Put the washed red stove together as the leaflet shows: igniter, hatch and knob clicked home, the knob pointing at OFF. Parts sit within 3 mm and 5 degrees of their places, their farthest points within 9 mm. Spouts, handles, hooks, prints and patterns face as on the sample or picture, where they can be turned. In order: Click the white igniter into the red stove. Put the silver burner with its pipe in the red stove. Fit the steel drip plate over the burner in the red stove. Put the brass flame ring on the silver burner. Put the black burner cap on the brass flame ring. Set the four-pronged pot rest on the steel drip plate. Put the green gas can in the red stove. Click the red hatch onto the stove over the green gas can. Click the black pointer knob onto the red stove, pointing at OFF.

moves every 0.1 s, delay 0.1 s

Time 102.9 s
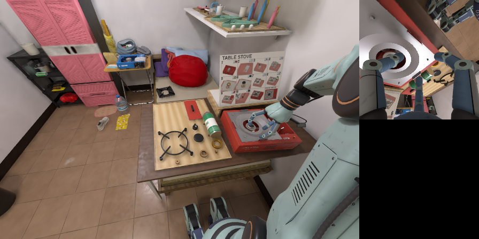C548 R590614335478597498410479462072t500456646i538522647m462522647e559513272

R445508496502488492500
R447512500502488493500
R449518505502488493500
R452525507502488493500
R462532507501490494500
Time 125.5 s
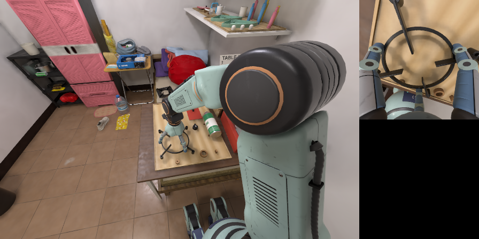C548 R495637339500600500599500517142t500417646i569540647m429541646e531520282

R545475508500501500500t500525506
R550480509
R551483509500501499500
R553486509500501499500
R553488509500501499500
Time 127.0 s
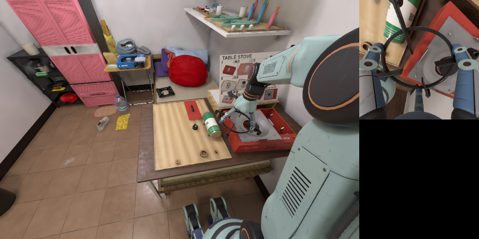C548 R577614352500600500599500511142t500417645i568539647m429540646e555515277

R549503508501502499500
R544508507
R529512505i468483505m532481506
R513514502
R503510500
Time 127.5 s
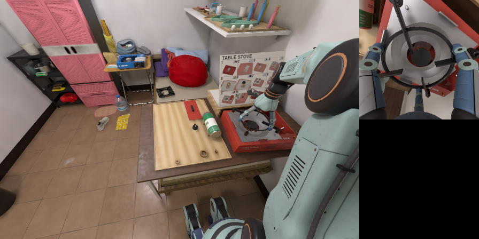C548 R601616356500600501600500509142t500417645i568539647m429540646e564521285

R500503500
hold
hold
R500500500499500500500
R501502501
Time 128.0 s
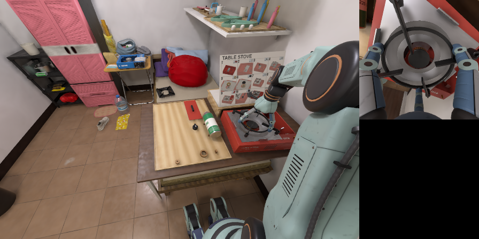C548 R602619357501600501600499509142t500417645i568540647m429540646e565521286

R501504502498500501500
R501505501
R500505500
R500504500
R500504500
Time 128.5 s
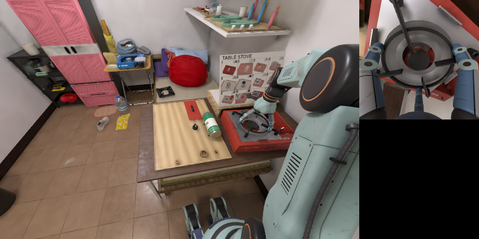C548 R602622357500600499600500509142t500417645i568540647m429540646e566523289

R500505500i469482505m533481506
hold
R500501499
hold
R500500500
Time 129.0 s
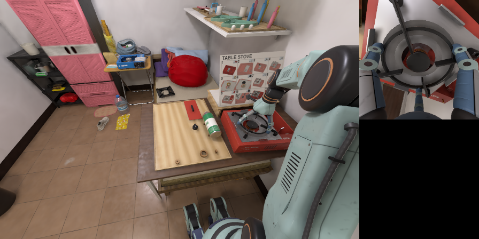C548 R602623357500600499600500509142t500417645i568539647m429540646e566523289

hold
Rt500513504i485491504m516490505
Rt500500501i500500501m500500501
Rt500498499i502501499m498501499
Rt500496498i503502498m497502498
R500501500t500493495i507504495m494504495
Rt500494496i507505495
Rt500498499i505503497m497502498
hold
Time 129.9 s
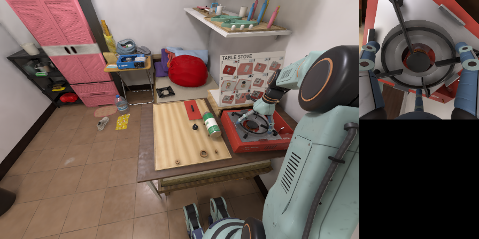C548 R602623357500600499600500509142t500409641i576544643m423544642e566524289

Rt500502501
hold
hold
hold
R500492500t500506504i495497504m506497504
R498484500t500512505i490494505m511494505
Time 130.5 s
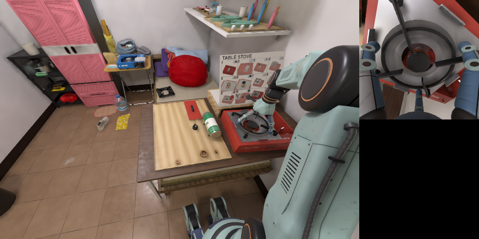C548 R602622357500600499600500509142t500411643i577544643m423544643e566523289

R491477502t500511504i489494504m511494504
R482474505500499500500t500508502i490494502m509495502
R469480508i489494500m511494500
R457490509500498500500t500503500i490494500m510494500
R452498510500498500500t500506500i490495500m509494500
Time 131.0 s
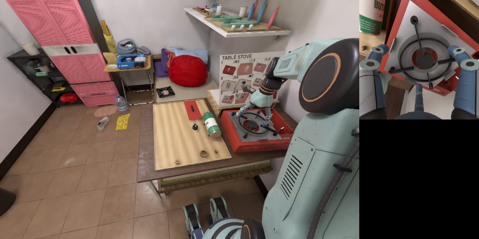C548 R589612360501600499599499511125t500425647i559534647m441534647e560520285

R452502511500498500500t500509500i496498500m504498500
R453505512500498501500t500509500i496498500m504498500
R453507511501498501500t500509499
R453510510501498501500t500502500i491495500m508495500
R454513510500498501500t500520500i469482496m532482496
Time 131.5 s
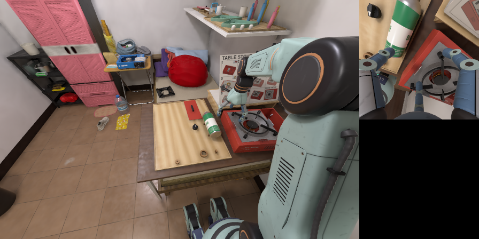C548 R566614365501600500599499514108t500437647i553531647m447531647e554520286

R462519509500498500500t500504500i493496500m507496500
R471522507t500498499i510506500m490506500
R483520503501499501500i518510501
R494516501
R499509500
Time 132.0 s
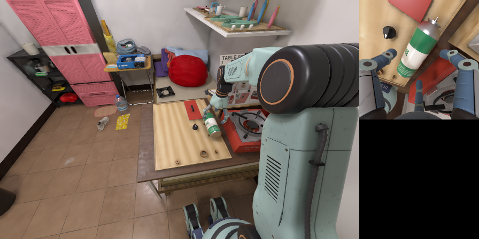C548 R551624369500600500599500517102t500440647i550529647m449529647e549524291

hold
hold
hold
R502507500
R503514500
R503521499
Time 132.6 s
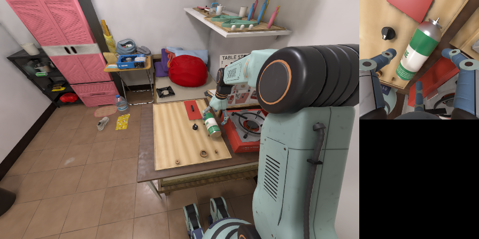C548 R551627369500600500599500517106t500439647i552530647m447531647e549525293

R503525499
R501525500
R500522500
R497516499
R496511499
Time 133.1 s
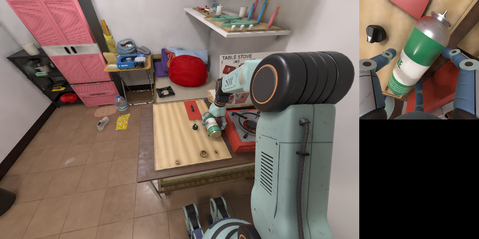C548 R552640369500600500599500517106t500439647i552530647m447531647e549529298

hold
R499501500
hold
hold
Rt500514500
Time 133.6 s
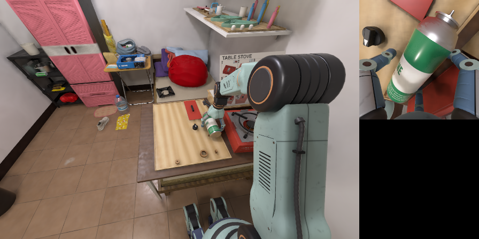C548 R551642368500600500599500517106t500439647i552530647m447531647e549529298

Rt500514501
Rt500506503
Rt500504503
Rt500506502
Rt500510501
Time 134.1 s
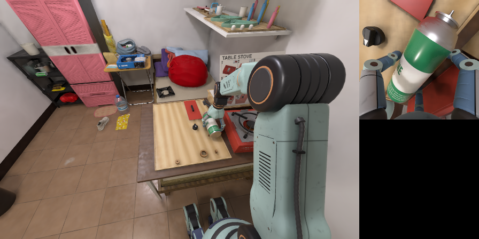C548 R551642368500600500599500517098t500451649i552530647m447531647e549529298

Rt500511500
Rt500512500
Rt500513499m500499500
Ri500498500
Rm501497500
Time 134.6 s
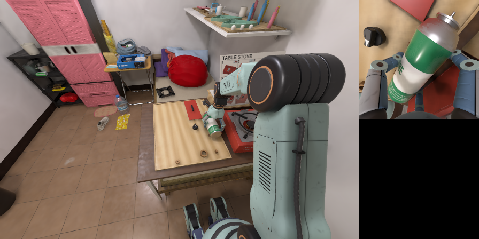C548 R550642368500600500599500517095t500458651i553532647m447532647e549529298

Ri499497500
R501499500
R501493500
R501485500500499500500
R501478500500495499500
R501474500500490499500
